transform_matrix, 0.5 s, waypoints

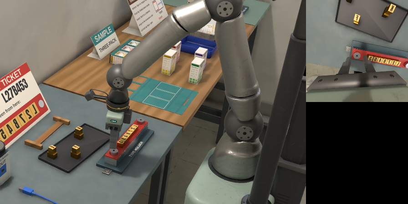R 400 132 98, 0 0 -100, 29 -96 0, 40. Camera -136 1318 1006, 29 -81 -50, -92 -39 10
matrix: 0.956 0.293 0.003 0.400 0.293 -0.956 0.002 0.132 0.004 -0.001 -1.000 0.098; gripper: 0.040

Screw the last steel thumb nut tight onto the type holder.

matrix: 0.957 0.292 0.002 0.399 0.292 -0.957 0.002 0.132 0.002 -0.002 -1.000 0.150
